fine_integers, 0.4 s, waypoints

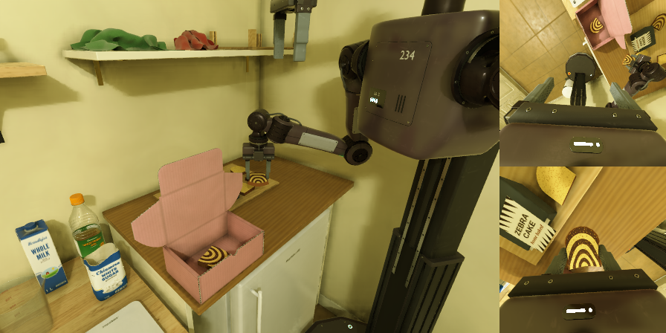R 354 -323 1039, 0 -1 -100, -98 19 -1, 60. L 376 -6 1460, 0 0 -100, 0 -100 0, 110. Base. Camera 563 527 1472, -19 -89 -41, -98 20 0
35426,-32291,103896,20017,-24201,115,6042,37586,-611,146026,-31400,-3,44,11000,0,0,0

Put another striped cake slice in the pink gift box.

34157,-23382,103796,23428,-20892,56,5995,37573,-638,146030,-31408,-5,24,11000,8,23,1
